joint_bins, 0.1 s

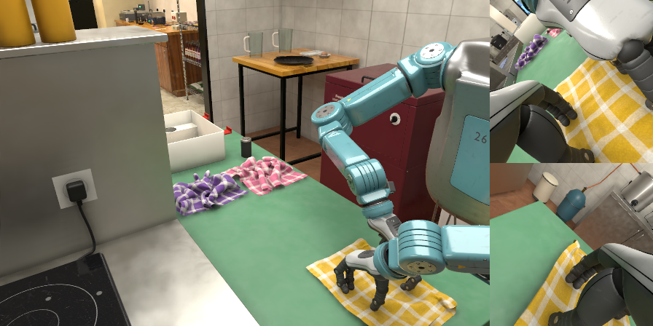R joints 62 31 -79 101 75 -54 -25, 411 -22 16, 0 0 -100, 4 100 0, 48, tips 15 15 124, 21 78 126, 4 79 125. L joints 76 14 -89 65 99 -49 -47, 521 -18 17, 0 0 -100, -5 100 0, 48, tips 15 -15 124, 21 -78 126, 4 -78 125. Torso joints 307. Base. Camera 1006 357 601, -46 -78 -44, -85 52 -3

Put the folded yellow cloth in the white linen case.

128 128 128 127 128 128 127 129 128 128 128 128 128 128 128 128 128 127 128 128 127 128 128 127 129 128 128 128 128 128 128 128 128 128 128 128 128 128
